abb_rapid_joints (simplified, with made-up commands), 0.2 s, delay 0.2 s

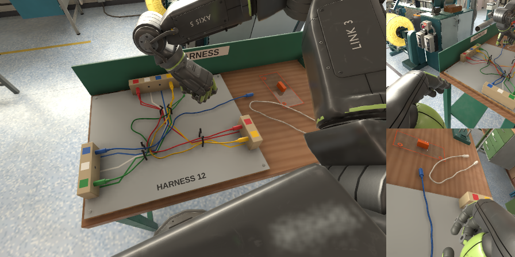R joints 113 24 -119 98 -70 103 11, 430 -183 94, 11 -1 -99, -56 -83 -5, 10, tips 17 29 107, 17 65 108, 6 43 74, -10 40 66, -21 40 59. L joints -34 109 31 61 160 -96 -42, 395 457 258, -34 -51 -79, -77 64 -8, 96, tips 15 12 123, 21 -106 124, 4 -106 125, -13 -107 122, -28 -104 102. Torso joints 410. Base. Head -23 57. Camera 88 -25 486, 51 -21 -84, -39 -92 0
T_ROB_R: MoveAbsJ [112.6,23.6,-119.4,97.7,-70.2,102.9,11.2], v10, fine, tool0;
T_ROB_R: g_MoveTo 9.8;
T_ROB_R: Set_thumb [16.9,29.4,106.7];
T_ROB_R: Set_index [17.5,65.2,107.7];
T_ROB_R: Set_middle [6.1,43.1,74.2];
T_ROB_R: Set_ring [-9.9,40.1,66.0];
T_ROB_R: Set_little [-21.1,39.5,59.1];
T_ROB_L: MoveAbsJ [-33.7,108.7,31.1,60.7,159.7,-96.3,-41.7], v10, fine, tool0;
T_ROB_L: g_MoveTo 96.0;
T_ROB_L: Set_thumb [15.0,12.0,123.1];
T_ROB_L: Set_index [21.1,-105.7,124.2];
T_ROB_L: Set_middle [4.0,-106.2,125.3];
T_ROB_L: Set_ring [-12.5,-106.9,121.5];
T_ROB_L: Set_little [-28.1,-104.4,102.2];
Set_torso [409.9];
Set_base [0.0,0.0,0.0];
Set_head [-22.8,56.6];

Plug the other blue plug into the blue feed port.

T_ROB_R: MoveAbsJ [110.5,33.3,-123.0,84.4,-62.4,106.5,21.4], v300, fine, tool0;
T_ROB_R: g_MoveTo 9.9;
T_ROB_R: Set_thumb [17.0,29.3,106.7];
T_ROB_R: Set_index [17.3,64.8,107.7];
T_ROB_R: Set_middle [6.0,43.2,74.4];
T_ROB_R: Set_ring [-9.8,40.0,65.5];
T_ROB_R: Set_little [-20.9,39.5,59.1];
T_ROB_L: MoveAbsJ [-33.8,108.7,31.1,60.6,159.7,-96.4,-41.8], v10, fine, tool0;
Set_head [-22.7,56.6];
